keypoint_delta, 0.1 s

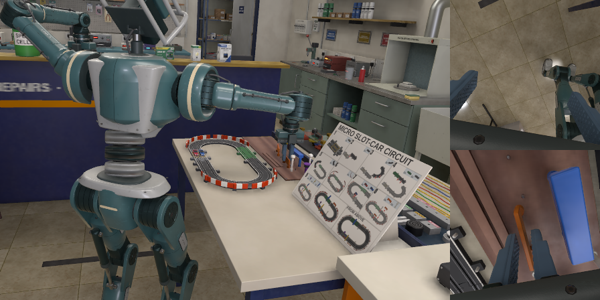R 296 549 1541, 0 100 -1, 99 0 15, 16. L -593 262 1696, 0 100 0, 94 0 -33, 110. Base. Camera 581, 2 33 95, 100 -6 0

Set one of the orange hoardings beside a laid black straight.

R501500499513500504484500500
